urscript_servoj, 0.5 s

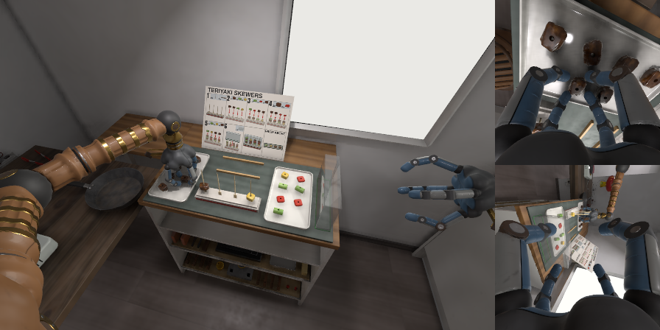R joints 87 51 -67 99 122 -95 -22, 562 -392 261, 12 94 -33, 73 14 67, 112, tips 0 -66 179, 66 0 179, 0 66 178, -66 0 178. L joints 53 73 -92 87 72 -87 -87, 732 356 34, 0 0 -100, 52 85 0, 46, tips 0 33 178, 33 0 179, 0 -33 179, -33 0 179. Torso joints 351. Base. Head 7 45. Camera 118 9 758, 70 9 -71, 12 -99 0
servoj([1.5171, 0.8817, -1.1745, 1.7318, 2.1307, -1.6553, -0.3879]) # right
rq_move(109) # right
set_thumb([0.000, -0.066, 0.179]) # right
set_index([0.066, 0.000, 0.179]) # right
set_middle([0.000, 0.066, 0.178]) # right
set_ring([-0.066, 0.000, 0.178]) # right
servoj([0.9336, 1.2662, -1.6120, 1.5270, 1.2644, -1.5174, -1.5118]) # left
rq_move(194) # left
set_thumb([0.000, 0.033, 0.178]) # left
set_index([0.033, 0.000, 0.179]) # left
set_middle([0.000, -0.033, 0.179]) # left
set_ring([-0.033, 0.000, 0.179]) # left
set_torso([0.351])
set_base([0.000, 0.000, 0.0000])
set_head([0.1214, 0.7788])

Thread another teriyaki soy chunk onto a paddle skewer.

set_thumb([0.000, -0.065, 0.179]) # right
set_index([0.066, 0.000, 0.178]) # right
servoj([0.9347, 1.2636, -1.6136, 1.5269, 1.2618, -1.5149, -1.5125]) # left
rq_move(220) # left
set_thumb([0.000, 0.022, 0.178]) # left
set_index([0.021, 0.000, 0.179]) # left
set_middle([0.000, -0.021, 0.179]) # left
set_ring([-0.021, 0.000, 0.179]) # left
set_base([0.000, 0.000, -0.0003])
